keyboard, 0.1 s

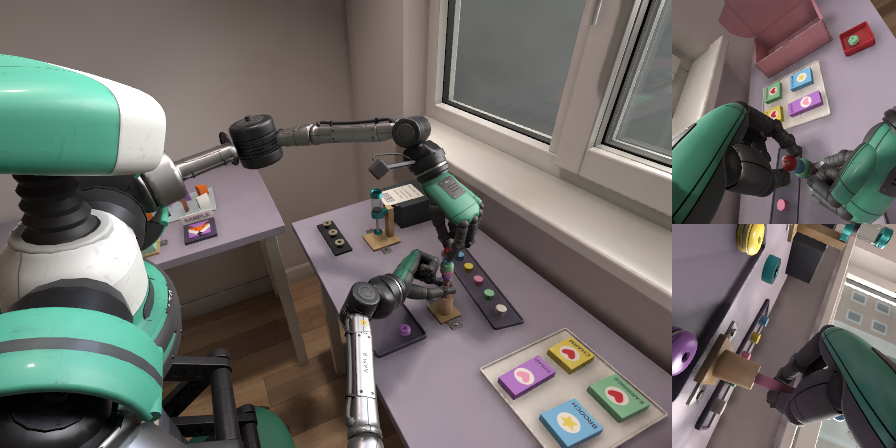R 164 522 503, 94 34 3, -3 -1 100, 0, tips 18 35 124, 19 52 126, 7 45 63, -10 43 56, -22 42 51. L 159 429 498, 0 100 0, -63 0 78, 0, tips 3 -37 124, 27 -57 126, 6 -44 70, -10 -41 62, -21 -40 56. Base. Camera 603, -6 57 82, 99 11 0

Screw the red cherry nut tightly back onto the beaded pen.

L> z3 thumb 1 3 0 index -3 -2 1
